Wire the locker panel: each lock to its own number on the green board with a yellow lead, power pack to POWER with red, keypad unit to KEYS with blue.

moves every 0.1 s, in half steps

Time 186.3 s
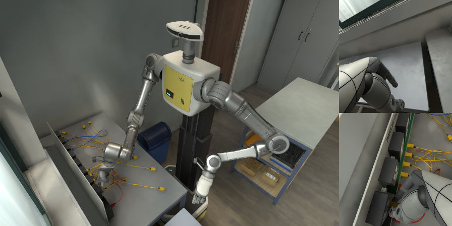C537 R422750407502569428452564560003t516537634i517564636m507549568r489547560e455716511 L546757402483598505530500595018t515473635i516425636m507453580r489457572e646685441

Rt505537483
Rt503529488i505472487
R498502499t501510497i502490497
R501502503t500499500i499500500
Ri499500500
R501496503i500501500
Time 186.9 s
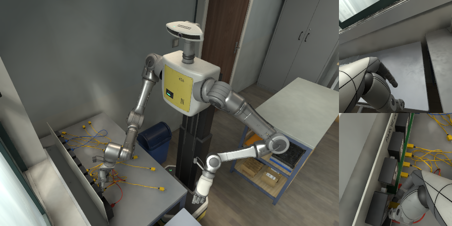C537 R422751407501569428452564560007t516534635i517566636m507549568r489547560e456716511 L546757402483598506530500595018t515473635i516425636m507453580r489457572e646685441

R505474515505500504500t500500499
R510452530508498507500t500498499i500502499
R520448536511490511500t499494500i499505499m500499503r500498503
R528458533511480511500t499492500i499508499m500499504r500497507
R536476523509470510500m500499508r500497507e484502517
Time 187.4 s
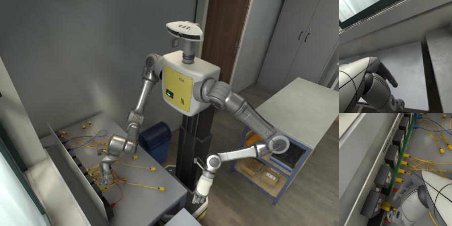C537 R426742413501574432443556560014t515529634i516572635m507548571r489545563e455717513 L547757402483598506530500595018t515473635i516425636m507453580r489457572e646685441

R539492516508462507500i500502500m500500505r500499506e480504522
R540500514508460507500m499501504r500500504e482504523
R540498512505460509500m499500502r500500503e485504522
R542498513504462510500m500500502e484502524
R542498513503462510500t500501500m500500502
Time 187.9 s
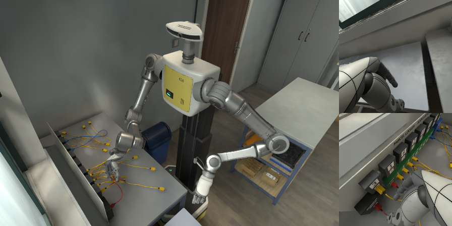C537 R438741417518579441420546538018t515526634i516575635m507547577r489544571e451718519 L546757402483598506530500595018t515473635i516425636m507453580r489457572e646685441

R542498513503460510500m500500502e473496524
R542500513503460510500m500500502e452486522
R540500512501462509500m500500502e453484520
R540500512501462509500e467490519
R542498513501460509500e486500518
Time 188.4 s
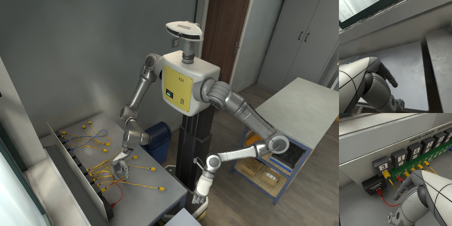C537 R450742420529582451408537507017t515527634i516575635m507547580r489544571e442716525 L546757402483598506530500595018t515473635i516425636m507453580r489457572e646685441

R542498513501460509500e493504519
R544498513498460510500e489500517
R542500513496462509500e482494519
R542500513496462509500e478492517
R542500513497462507500
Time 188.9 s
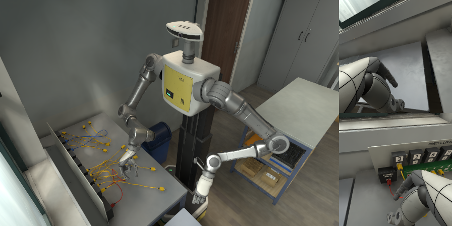C537 R461742423537585462408528474017t515527634i516575635m507547580r489544571e439715530 L546757402483598506530500595018t515473635i516425636m507453580r489457572e646685441

R542500513494460509500
R543498511494460509500
R542498513493462508500
R542498513493462506500e475486509
R542500513493460506500e472484506
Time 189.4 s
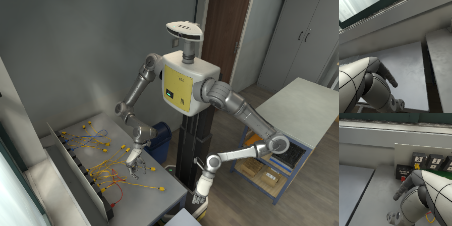C537 R473742426542586471421519442017t515527634i516575635m507547580r489544571e433713533 L546757402483598506530500595018t515473635i516425636m507453580r489457572e646685441

R543498511493460506500e474484505
R542500513491462505500e478486506
R542498513491462505500e479484504
R544498513490462504500e478484502
R542498513490460504500
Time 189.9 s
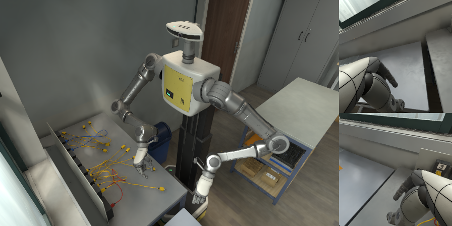C537 R485742429546587480445510417017t515527634i516575635m507547580r489544571e428709534 L546757402483598506530500595018t515473635i516425636m507453580r489457572e646685441

R542500513490460503500
R542502513490462503500
R542514513488462502500
R539530511491464501500
R527560509494476500500
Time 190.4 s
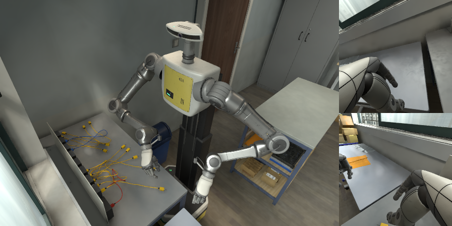C537 R495747431548587489476501403017t515527634i516575635m507547580r489544571e424706533 L546757402483598505530500595018t515473635i516425636m507453580r489457572e646685441

R515584506496486499500e522518511
R507596505e531526514
R501592503e535530514
R499582504e533530513
R499562502e529522509
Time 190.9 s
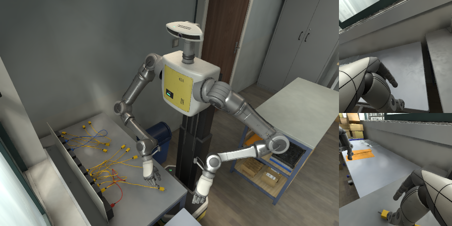C537 R497770432549586491480501402017t515527634i516575635m507547580r489544571e431712536 L546757402483598505530500595018t515473635i516425636m507453580r489457572e646685441

R499534502e517512505
Re507504503
R501500503
hold
R503502503t500501500i500499500
